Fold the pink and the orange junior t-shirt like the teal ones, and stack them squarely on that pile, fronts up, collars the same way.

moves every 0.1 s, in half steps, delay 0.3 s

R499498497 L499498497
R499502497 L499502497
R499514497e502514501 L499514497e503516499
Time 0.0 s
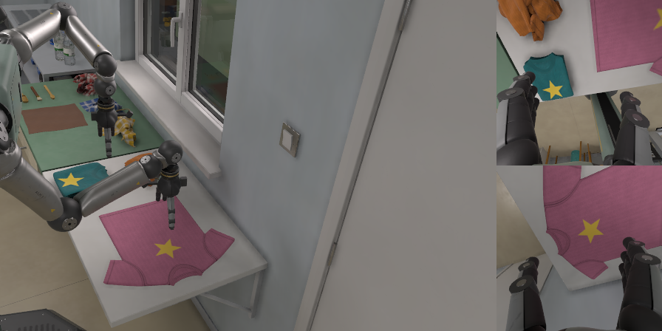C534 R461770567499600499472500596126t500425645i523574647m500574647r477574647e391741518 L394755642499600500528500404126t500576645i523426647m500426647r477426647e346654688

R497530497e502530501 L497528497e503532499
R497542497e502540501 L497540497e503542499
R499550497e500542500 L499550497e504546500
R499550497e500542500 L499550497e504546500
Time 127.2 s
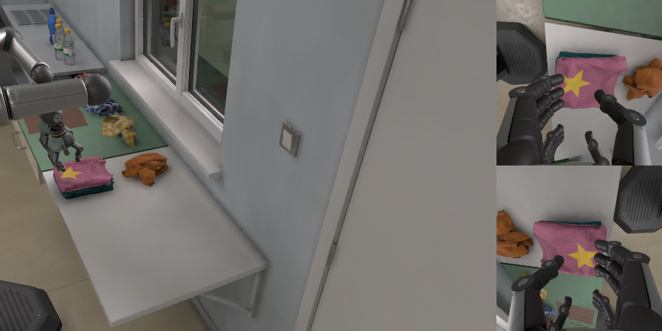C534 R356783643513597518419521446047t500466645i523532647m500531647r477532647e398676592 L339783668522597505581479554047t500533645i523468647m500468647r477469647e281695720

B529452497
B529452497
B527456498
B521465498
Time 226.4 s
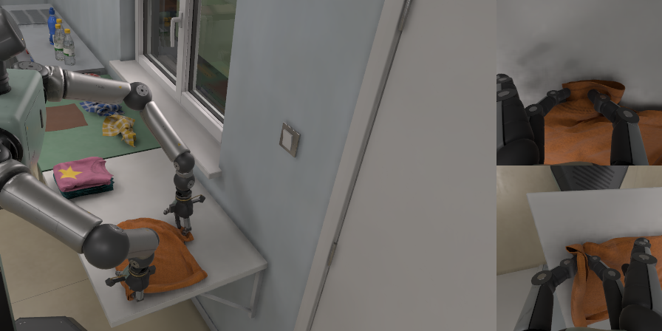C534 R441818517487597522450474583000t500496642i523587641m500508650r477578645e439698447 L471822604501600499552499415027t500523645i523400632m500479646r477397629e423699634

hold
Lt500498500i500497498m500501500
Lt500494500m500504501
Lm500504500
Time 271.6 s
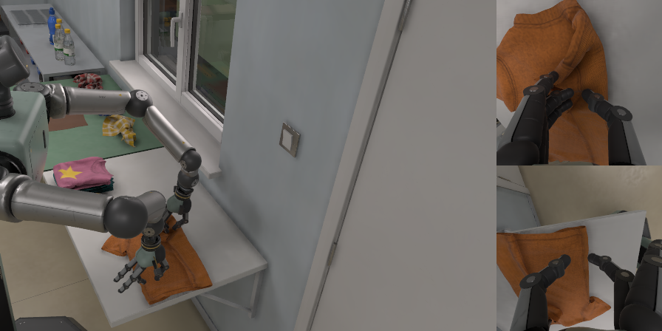C534 R453805523500600500411500455026t500477645i523601630m500521647r477603629e446690463 L461816601478597495596522519012t500513645i523459656m500484646r477483647e423708638

L496522499i500506499
L496516499i500506499
L498504499i500506499
L498496499i500505499
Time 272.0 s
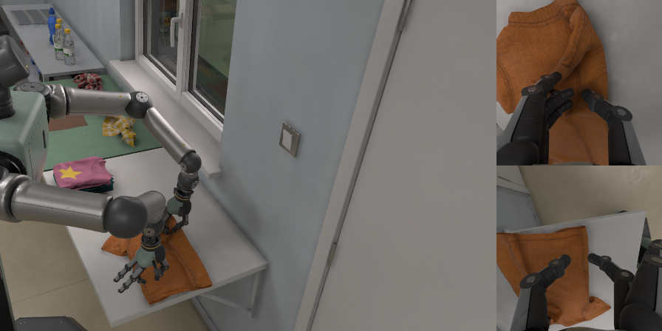C534 R453805523500600500411500455026t500477645i523601630m500521647r477603629e446690463 L462819601478598495596522519012t500513645i523464655m500484646r477484647e423709637

Li500505498
L497500501i500505498
Li500504498
Li500505498
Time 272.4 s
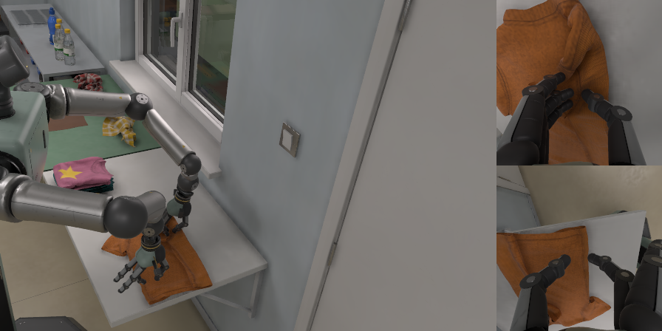C534 R453805523500600500411500455026t500477645i523601630m500521647r477603629e446690463 L461820601478598495596522519011t500513645i523470653m500484646r477484647e423710636

L498500499i500505498
Li500505498
Li500505498
Li500505497
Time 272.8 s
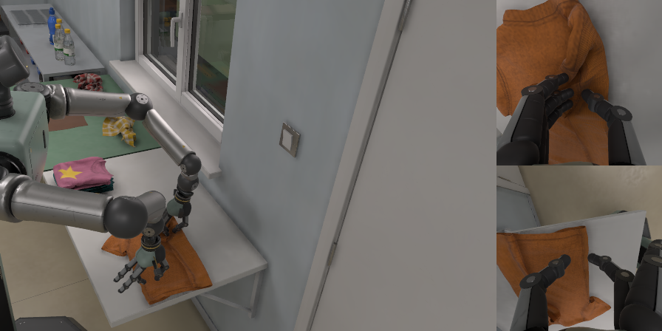C534 R453805523500600500411500455026t500477645i523601630m500521647r477603629e446690463 L462820601478598495596522519011t500513644i523475651m500484646r477484647e423710636

Li500505497
hold
hold
hold
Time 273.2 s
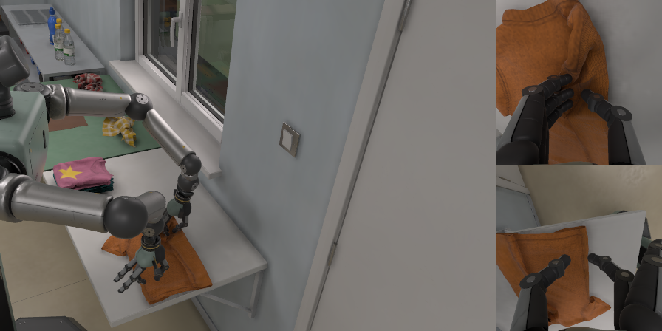C534 R453805523500600500411500455026t500477645i523601630m500521647r477603629e446690463 L462820601478598495596522519011t500512644i523481648m500484646r477484647e423710636

Li500497500m500498500r500497500
Li500491500m500490501r500491500
Li500485503m500485503r500485503
Li500485503m500485503r500485503
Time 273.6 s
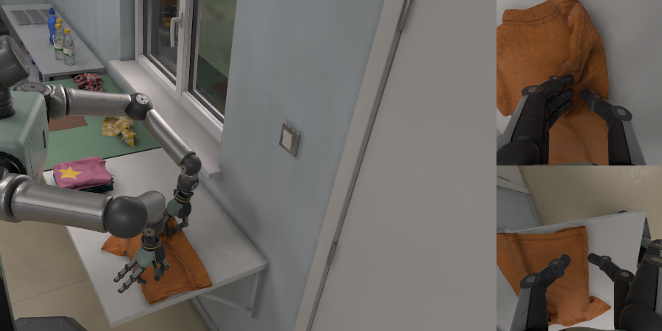C534 R453805523500600500411500455026t500477645i523601630m500521647r477603629e446690463 L462820601478598495596522519011t500512644i523483647m500484646r477484647e423710636

Li500485502m500485502r500485502
Li500484501m500484501r500484501
Li500484500m500484501r500484500
Li500484499m500484500r500484500
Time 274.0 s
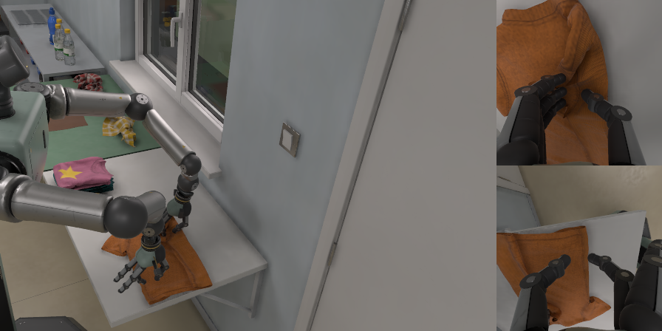C534 R453805523500600500411500455026t500477645i523601630m500521647r477603629e446690463 L462820601478598495596522519024t500512644i523469649m500471649r477470650e423710636

Li500484498m500484499r500484499
Li500486498m500485498r500485498
Li500490499m500488499r500488498
Li500493500m500491499r500491499
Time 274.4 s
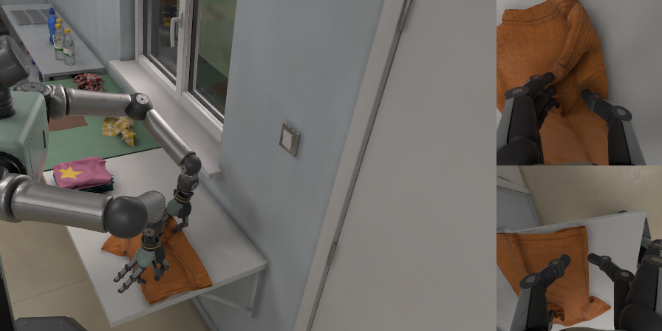C534 R453805523500600500411500455026t500477645i523601630m500521647r477603629e446690463 L462820601478598495596522519042t500512644i523451650m500453650r477452650e423710636

Li500495500m500493499r500493499
Li500495500m500494499r500495500
Li500495499m500494499r500495499
Li500495499r500495499
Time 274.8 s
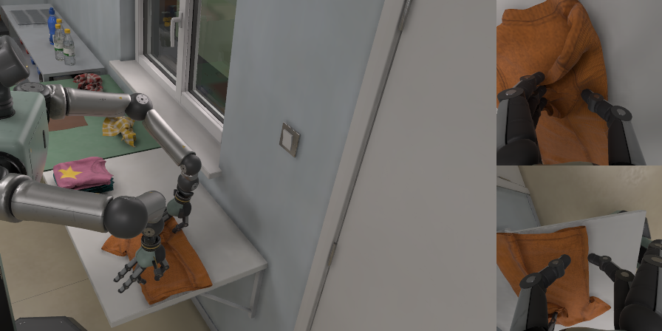C534 R453805523500600500411500455026t500477645i523601630m500521647r477603629e446690463 L462820601478598495596522519056t500512644i523438648m500439649r477437648e423710636

Li500495499m500496500r500495499
Li500496500m500496500r500495499
Li500496500m500496500r500496499
Li500496499m500496499r500497499
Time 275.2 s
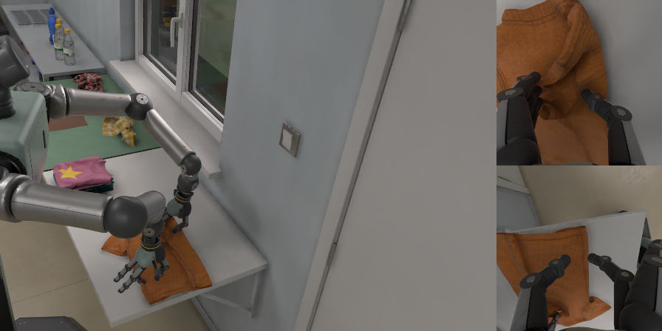C534 R453805523500600500411500455026t500477645i523601630m500521647r477603629e446690463 L462820601478598495596522519062t500512644i523433648m500432648r477432648e423710636

Li500497499r500498500
hold
hold
hold
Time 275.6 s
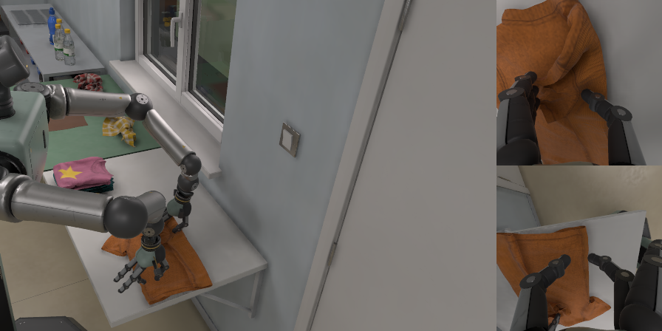C534 R453805523500600500411500455026t500477645i523601630m500521647r477603629e446690463 L462820601478598495596522519067t500512644i523428647m500427647r477427647e423710636

L498498499t500500501
Lt500499500
hold
L496496500
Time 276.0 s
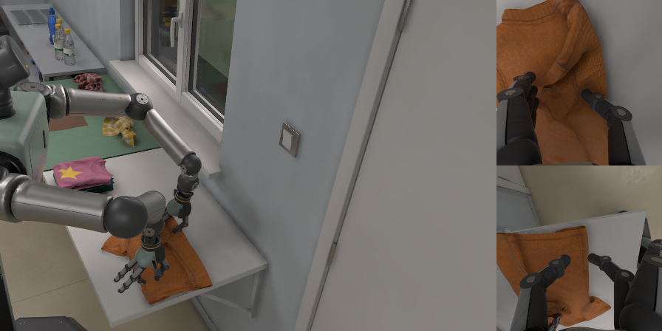C534 R453805523500600500411500455026t500477645i523601630m500521647r477603629e446690463 L462820601478598495596522519068t500512644i523427647m500426647r477426647e423710636

L492492504501500498500
L490490509
L485492512501500498500
L479496516501500498500
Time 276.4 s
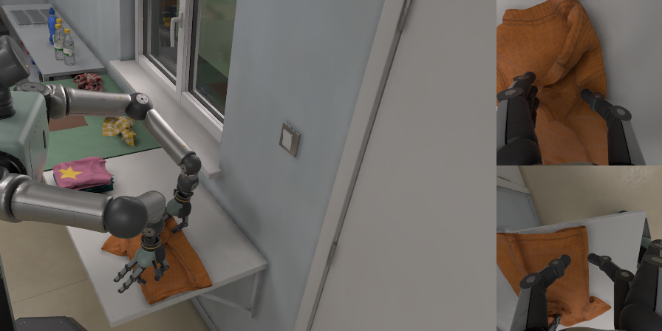C534 R453805523500600500411500455026t500477645i523601630m500521647r477603629e446690463 L461820601478598495596522519068t500512644i523427647m500426647r477426647e423710636

L476498519501500498500
L475498521501500498500
L475498521501500498500
L475498523501500498500
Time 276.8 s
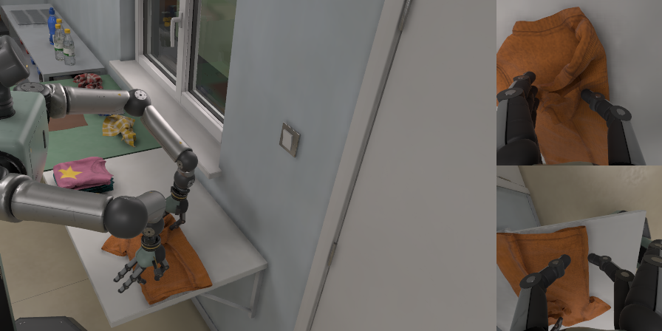C534 R453805523500600500411500455026t500477645i523601630m500521647r477603629e446690463 L458819604480598496596521519068t500512644i523427647m500426647r477426647e421709641

L475498521501500498500
L473498520501500498500
L475498521
L475496521
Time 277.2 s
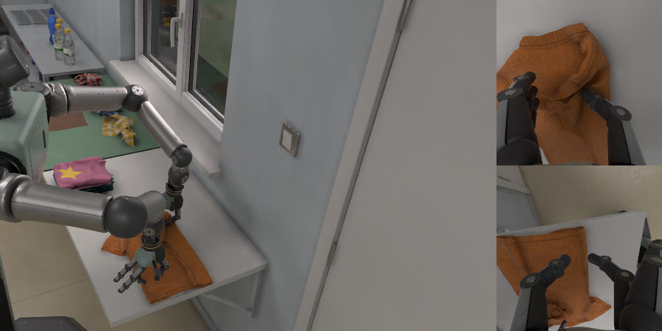C534 R453805523500600500411500455026t500477645i523601630m500521647r477603629e446690463 L453819609481598496596519519068t500512644i523427647m500426647r477426647e417708647

L474494518501500498500
L474490514501498496500
L475484510501498496500
L479476505501496496500
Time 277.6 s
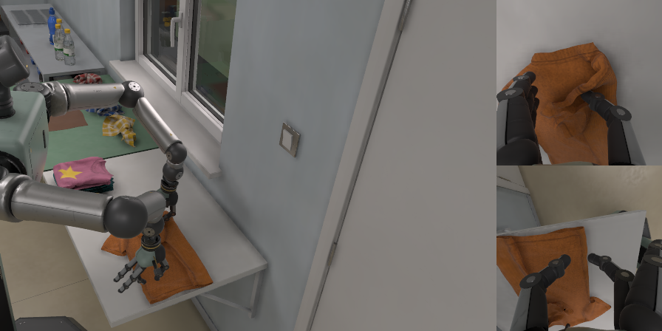C534 R453805523500600500411500455026t500477645i523601630m500521647r477603629e446690463 L448819613482598496597518519068t500512644i523427647m500426647r477426647e413707653

L483472500501496496500
L487472500501496496500
L492476499501496496500
L494482500501496498500
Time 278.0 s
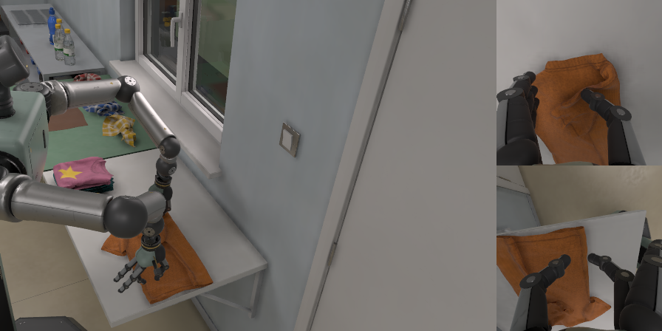C534 R453805523500600500411500455026t500477645i523601630m500521647r477603629e446690463 L443815615485599497597515521068t500512644i523427647m500426647r477426647e408705659

L494488498501498498500
L496492499
hold
hold
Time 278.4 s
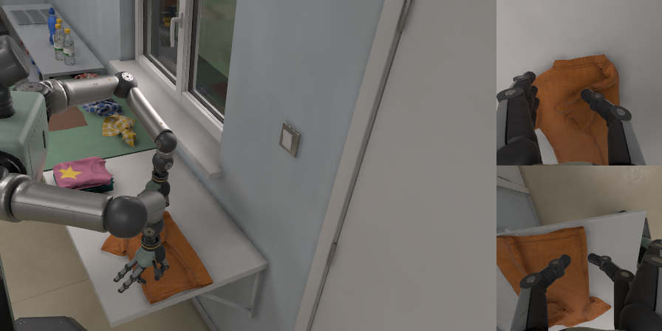C534 R453805523500600500411500455026t500477645i523601630m500521647r477603629e446690463 L442811615488599497596513524068t500512644i523427647m500426647r477426647e405703662

hold
L492490493501496498500t500511500i500471482m500503500r500471482
L485482488501490496500m500507500
L481474482502486494500i500475484m500509500r500476484
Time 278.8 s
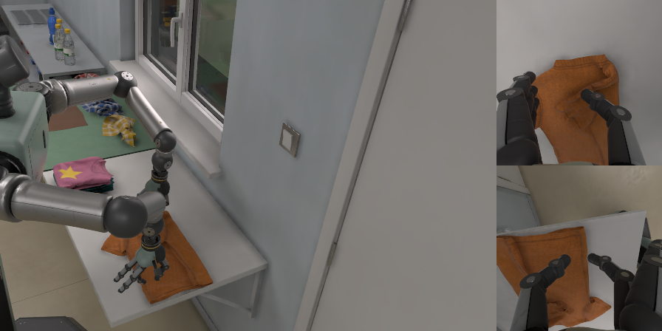C534 R453805523500600500411500455026t500477645i523601630m500521647r477603629e446690463 L442810615488599497596512524068t500512644i523427647m500426647r477426647e405703662

L475468476503482492500m500510500
L469464467503476492500m500510500
L465464462503470491500m500511499e496484505
L462470458503468492500m500511500
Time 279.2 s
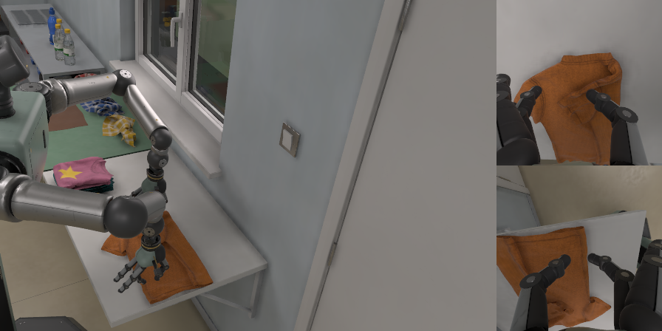C534 R453805523500600500411500455026t500477645i523601630m500521647r477603629e446690463 L439806613492600498594509532069t500521645i523399630m500434647r477399631e403702664

L461476456502468494500m500511500
L463482456501468496500m500511500e519490484
L461490456501468498500m500512500e528482476
L463496456501468498500m500512500e529490474
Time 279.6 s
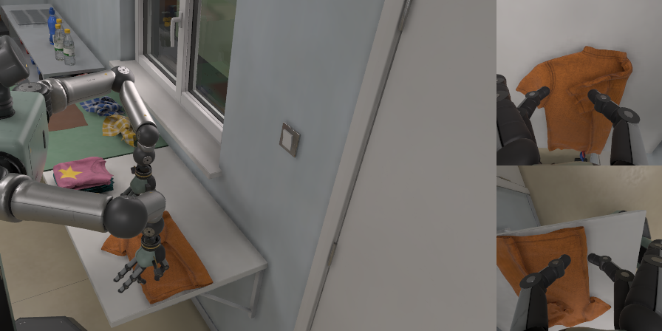C534 R453805523500600500411500455026t500477645i523601630m500521647r477603629e446690463 L432799605498600499585502552058t500523645i523397629m500447647r477397629e402699665

L463500455500468500500m500512500e529502474
L466504453500468500500m500512500e533502468
L466508453500468500500m500512500e537498463
L465512455499468502500m500512500e534502459
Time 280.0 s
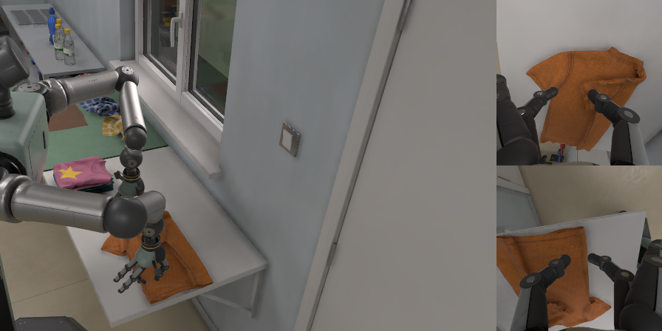C534 R453805523500600500411500455026t500477645i523601630m500521647r477603629e446690463 L424798595500600500571500571045t500522645i523397629m500460647r477397629e407697661

L467514456499468502500t500498500i500501501m500504499
L469516457500468500500t500490497i500504504m500514496r500504503
L469520457500468500500t500501500i500500501m500502500r500500499
L472520460500472500500t500501500m500501500r500499499
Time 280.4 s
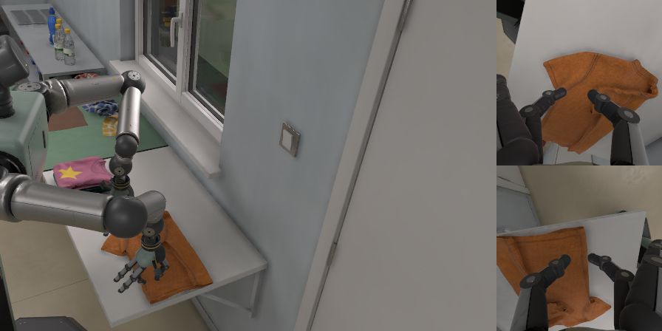C534 R453805523500600500411500455026t500477645i523601630m500521647r477603629e446690463 L417800586500600500552500586031t500522645i523397629m500474647r477397629e414697653

L478518466498476499500t500505502m500499502
L484514475498482499500t500503501i500499499
L487510483500488500500
L492504493500494500500
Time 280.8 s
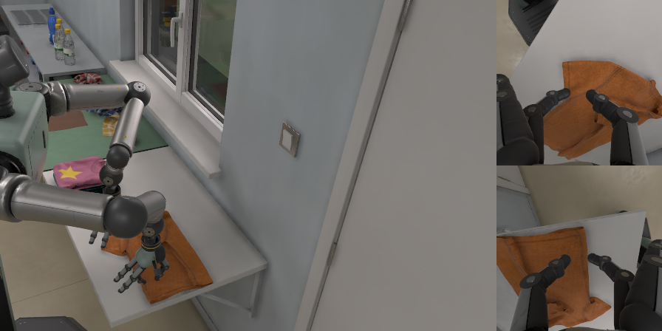C534 R453805523500600500411500455026t500477645i523601630m500521647r477603629e446690463 L411804577500600500532500595025t500520644i523398630m500478646r477398629e420703643

Li500498498
L498498499
hold
R498500499 L498500499
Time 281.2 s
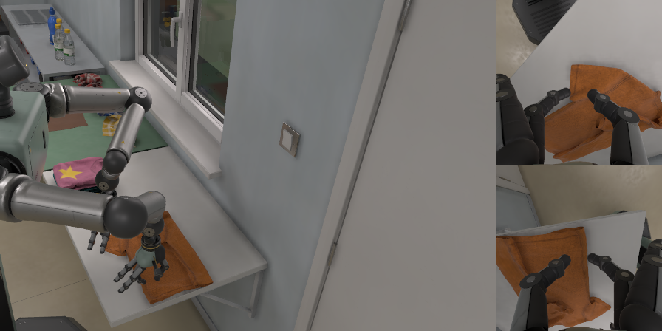C534 R453805523500600500411500455026t500477645i523601630m500521647r477603629e446690463 L409806574500600500524500597026t500522645i523399631m500479647r477397629e422706639

R498506499 L498506499
R500514500 L499514502
R499524502500498500500 L499522502
R501532503 L499528504503500499500
R502536501500498500500 L499532504
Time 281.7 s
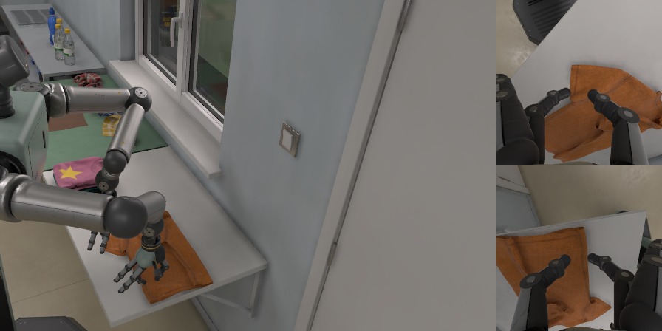C534 R453806523500600500411500455026t500477645i523601630m500521647r477603629e446690463 L409807574500600500524500597026t500523645i523399631m500479647r477397629e422706639

R500534500500498500500 L497532501
R500528500 L497524501
R499520502501498498500 L497516501
L497508501
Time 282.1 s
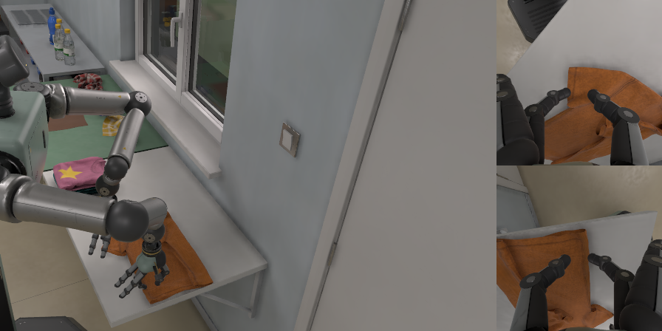C534 R454812523500600500411500454026t500477645i523601630m500521647r477603629e447695465 L409813574500600501524499597026t500523645i523399631m500479647r477397629e422711639

hold
hold
hold
R498506499 L500504500
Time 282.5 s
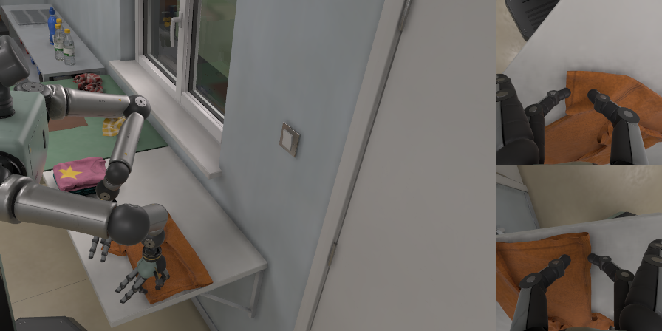C534 R454817523500600500412500453026t500477645i523601630m500521647r477603629e447698466 L409817575500600501524499597026t500523645i523399631m500479647r477397629e421714639

R498516499 L500516500
R498522499 L498522499
R500520500 L498520499
R498516499 L497514501
R498508499 L497508501
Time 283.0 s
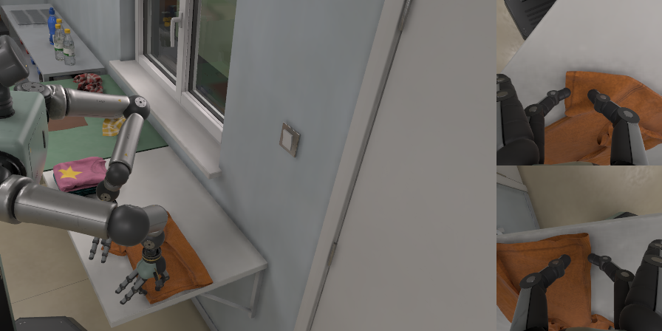C534 R454819523500600500412500453026t500477645i523601630m500521647r477603629e447699466 L410819575500600501524499597026t500523645i523399631m500479647r477397629e421715639

R496506499t500499500 L497506501502500501500
Lm500499501
R496504499 L497504501
Rt500499500 L497502501m500498501
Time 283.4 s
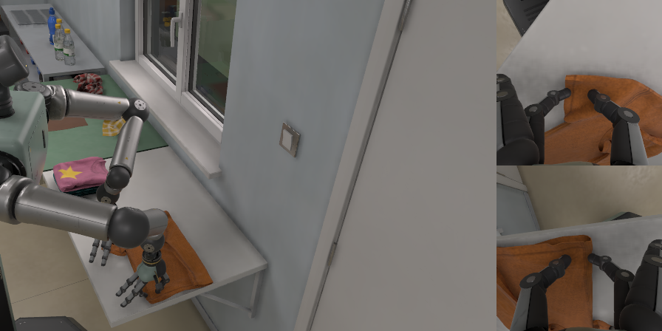C534 R454822523501600501412501453025t500478645i523601630m500521647r477603629e447701467 L409822575501600500524499597025t500523645i523399631m500480646r477397629e420717639

Rt500499500
R496502499
Rt500498500 Lm500498502
Lm500497502
hold
Rt500499501
hold
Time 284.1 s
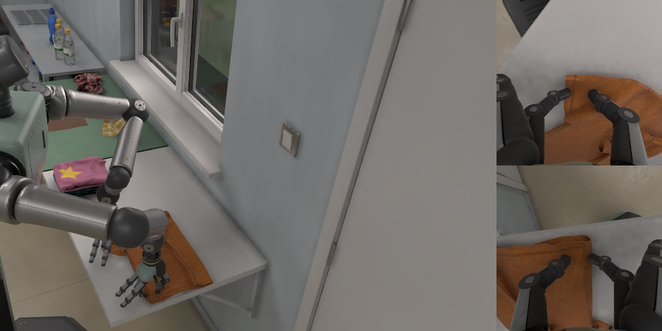C534 R454822523500600501412501453026t500477644i523601630m500520646r477603629e447701467 L410821574500600501524499597025t500523645i523399631m500480646r477397629e420717638

Rt500502500m500497500 Lt500497500i500498498m500502501
R498502499t500504500m500495500 Lt500495500m500504500
Lm500504500
Rt500504500m500495500 Lt500495500m500504500
Rt500504500m500496500 Lt500495500m500504500
Rm500496500 Lm500503501
R496504499t500504500m500496500 Lt500496500m500503501
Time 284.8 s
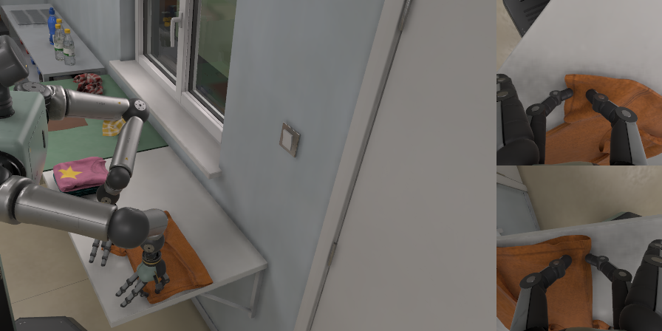C534 R454822523501600501412501453019t500480644i523601630m500516646r477603629e447701467 L409822574500600501524499597018t500519645i523399631m500483646r477397629e420717638

Rm500496500 Lt500496500m500503501
Rt500503501m500496501 Lt500496500m500504500
Rt500503501m500496501 Lt500496500
R497502497t500503500m500496500 Lt500495500m500504500
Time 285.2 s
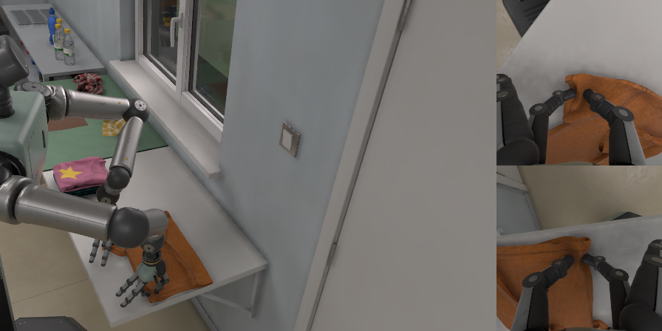C534 R454822523501600501412501453012t500482644i523601630m500512646r477603629e447701467 L409822575500600501524499597011t500515645i523400631m500487646r477397629e420717638

Rt500504500m500495500
Rt500505500m500494500 Lt500495500m500503501
Lt500495500m500504501
Rt500499500m500494499 Lt500499500
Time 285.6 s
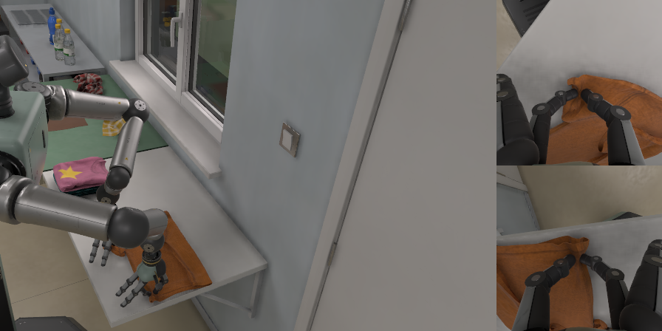C534 R454822523501600501412501453004t500486645i523601630m500508647r477603629e447701467 L409822575500600501524499597002t500511645i523400631m500491646r477397629e420717638

Rt500510496i500500499m500484492r500497502 Lt500490496i500499499m500514494r500503502
Rt500520490i500497502m500471482r500494505 Lt500479489i500502502m500528484r500506505
R498504499t500528485i500494505m500462472r500494505 L499504502t500472483i500505504m500537473r500506505
Ri500494505r500494505 L499502502i500507506m500537474r500506505
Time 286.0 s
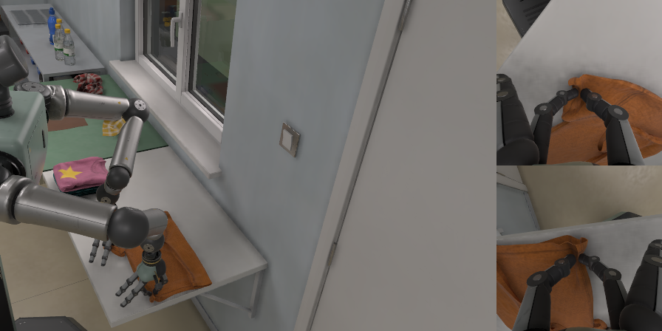C534 R454821523501600501412501453002t500486646i523601630m500506648r477603629e447701467 L409821574500600501524499597001t500510646i523400631m500492647r477397629e420717638

R496502499i500495503r500494505 L497502501i500507505r500506505
Ri500496503r500493505 L497502501i500507505r500507505
Rr500493504 Li500506504r500507504
Ri500495503r500493504 Li500506504r500507504
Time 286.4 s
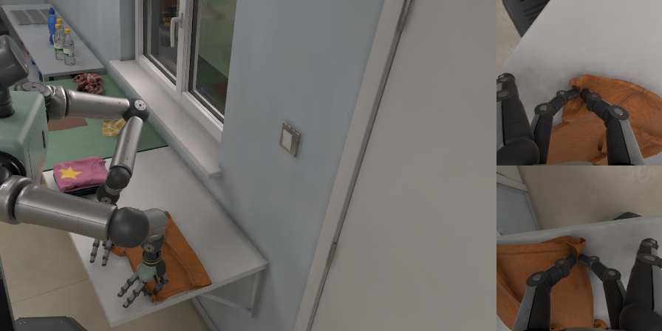C534 R454821523501600501412501453000t500487645i523594637m500504647r477597634e447701467 L410821575500600501524499597000t500510645i523404635m500492647r477403634e420717638

R496504499i500498501r500493504 Li500505503r500507504
Rr500493504 L497504501r500507504
Ri500498501r500493504 Li500503501r500506504
Ri500496502r500493504 L497502501i500503501r500506503
